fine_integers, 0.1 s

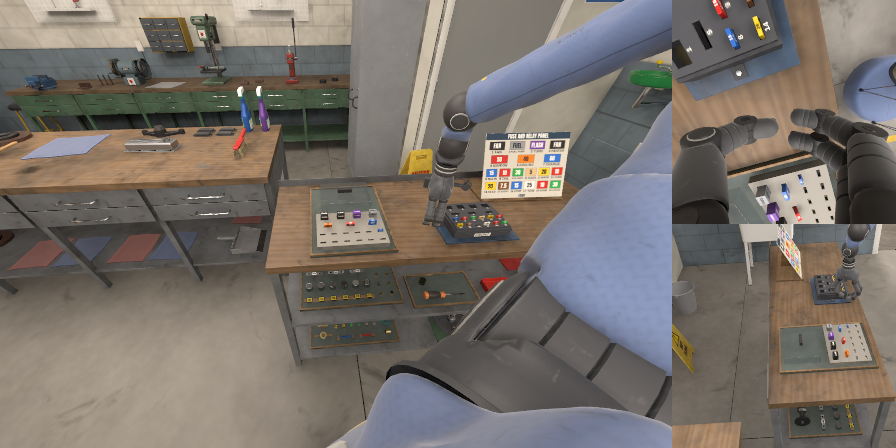R 438 -707 84, -1 0 -100, -58 82 0, 12, tips 0 -18 159, 15 17 160, -15 16 160. Base. Head -37 40. Camera 120 -60 611, 61 -46 -65, -61 -80 0
43785,-70717,8441,9529,-29852,17,1206,0,-1823,15871,1517,1658,16004,-1517,1607,15983,0,0,0,-6502,7003

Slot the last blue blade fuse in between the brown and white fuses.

47053,-66690,8368,9578,-30008,143,1240,0,-1800,15863,1517,1685,15998,-1517,1635,15998,-2,-5,-1,-6477,7006
